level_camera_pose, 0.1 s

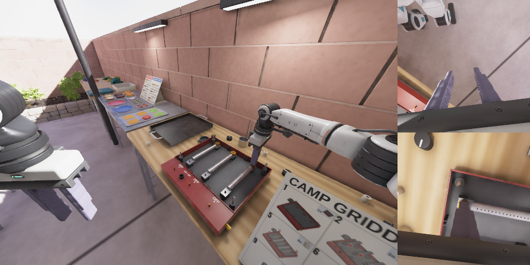R 264 454 467, 0 100 0, -71 0 -71, 0. L -278 315 162, 0 100 0, -100 0 -3, 47. Base. Camera 1380, 0 52 85, 100 0 0
R566613367500600500429500429000 L430579290500600500400500497047 B500500500

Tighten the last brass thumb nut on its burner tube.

R566613367500600500472500404000
